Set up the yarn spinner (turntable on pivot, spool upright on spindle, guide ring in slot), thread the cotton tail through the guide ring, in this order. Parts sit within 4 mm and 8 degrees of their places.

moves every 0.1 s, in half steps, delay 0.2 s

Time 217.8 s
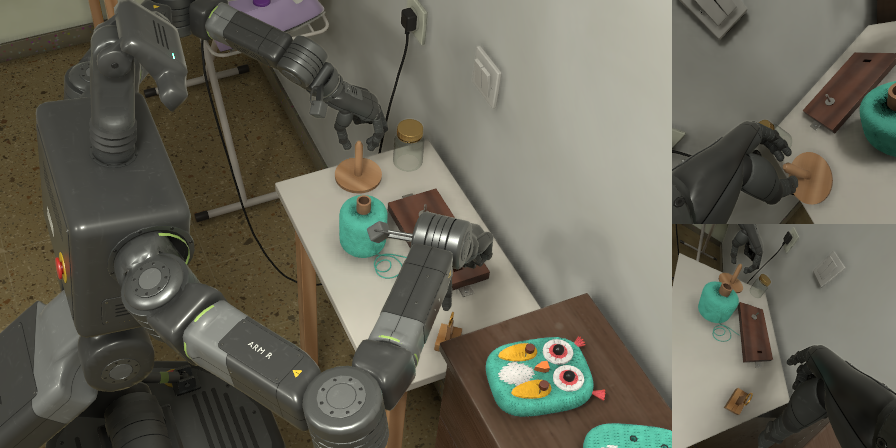C548 R545807495513599496534500594072t515488623i515605624m506544574r490540566l479539559e500760404 L509831595500600500401500489029t515475625i523431626m507431626r490460566l479461559e420783639

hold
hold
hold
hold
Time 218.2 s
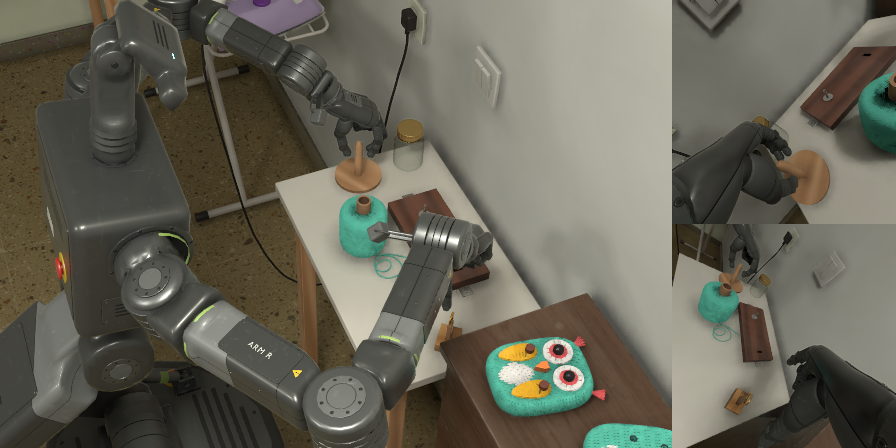C548 R545807495513599496534500594072t515488623i515605624m506544574r490540566l479539559e500760404 L509833595500600500401500489029t515475625i523431626m507431626r490460566l479461559e420784639

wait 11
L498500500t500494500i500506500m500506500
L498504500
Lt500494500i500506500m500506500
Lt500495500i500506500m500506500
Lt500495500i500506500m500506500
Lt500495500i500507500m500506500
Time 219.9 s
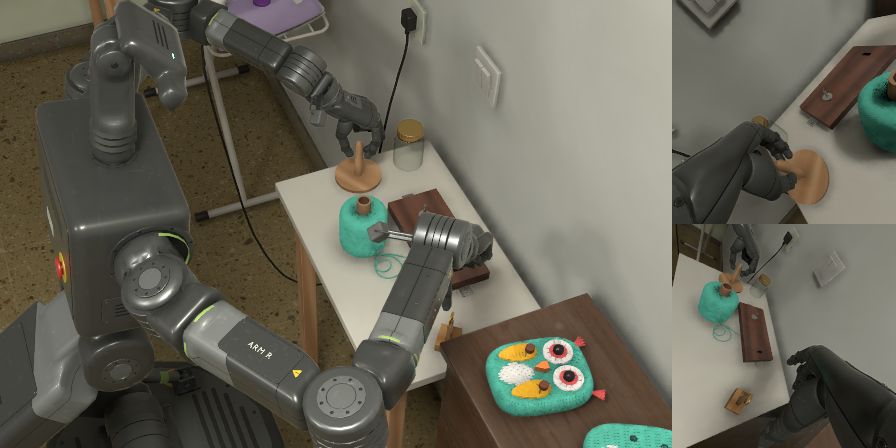C548 R545807495513599496534500594072t515488623i515605624m506544574r490540566l479539559e500760404 L509834595500600500401500489017t515469625i524437626m507437626r490460566l479461559e420784639

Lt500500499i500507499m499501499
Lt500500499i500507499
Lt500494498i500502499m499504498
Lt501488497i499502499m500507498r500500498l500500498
